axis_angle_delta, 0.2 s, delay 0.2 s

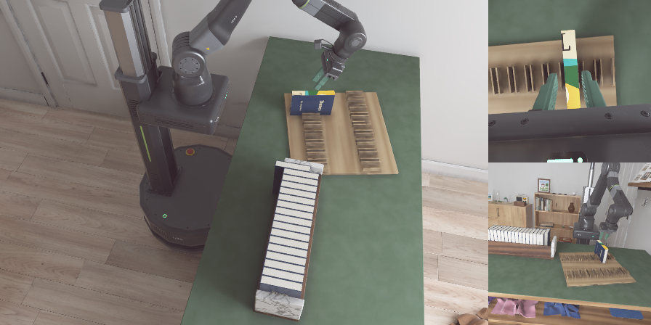R 511 85 174, -41 -10 -91, -24 97 0, 33. Base. Camera 531 -1148 1281, -14 59 -80, 97 23 0

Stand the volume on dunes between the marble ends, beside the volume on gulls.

position: -0.1 0.1 -4.1
base: 0.0 0.0 0.0
